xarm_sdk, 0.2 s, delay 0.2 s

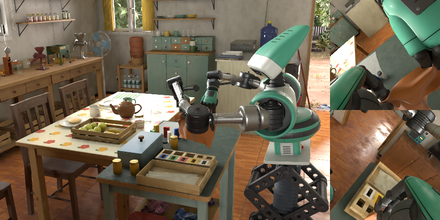R 354 -23 1042, 1 0 -100, -5 100 0, 0, tips 14 37 125, 25 48 125, 4 49 126, -11 43 56, -22 42 51. L 495 -17 1041, -1 0 -100, -3 100 0, 0, tips 14 -34 126, 23 -49 125, 6 -51 127, -10 -43 56, -22 -42 51. Base. Camera -79 1595 1594, 38 -88 -29, -92 -39 -2
right.set_servo_cartesian([353.8, -23.0, 1042.0, -179.9, 0.8, -177.3])
right.set_gripper_position(0)
right.move_thumb(14.3, 37.1, 125.3)
right.move_index(25.2, 48.3, 125.1)
right.move_middle(4.1, 48.5, 126.0)
right.move_ring(-10.5, 43.4, 55.7)
right.move_little(-22.0, 41.8, 50.8)
left.set_servo_cartesian([494.9, -17.3, 1041.3, 179.9, -0.6, -178.5])
left.set_gripper_position(3)
left.move_thumb(13.7, -34.2, 125.8)
left.move_index(23.2, -48.6, 125.1)
left.move_middle(5.9, -50.5, 127.2)
left.move_ring(-10.0, -43.3, 55.8)
left.move_little(-21.8, -41.6, 50.7)
base.move(0.0, 0.0, 0.0)

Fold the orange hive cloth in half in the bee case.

right.set_servo_cartesian([344.5, -98.3, 1037.3, -179.6, 0.6, -177.3])
right.move_thumb(17.0, 61.4, 115.7)
right.move_index(20.6, 38.1, 120.7)
right.move_middle(5.1, 37.7, 119.9)
right.move_ring(-10.7, 43.7, 55.4)
right.move_little(-21.5, 41.5, 51.3)
left.set_servo_cartesian([485.5, -92.5, 1036.7, 180.1, -0.5, -178.4])
left.set_gripper_position(0)
left.move_thumb(17.6, -64.5, 113.7)
left.move_index(20.5, -40.4, 120.4)
left.move_middle(4.8, -35.6, 118.8)
left.move_ring(-10.2, -43.0, 55.7)
left.move_little(-21.4, -41.6, 50.7)
base.move(0.0, -0.1, 0.0)
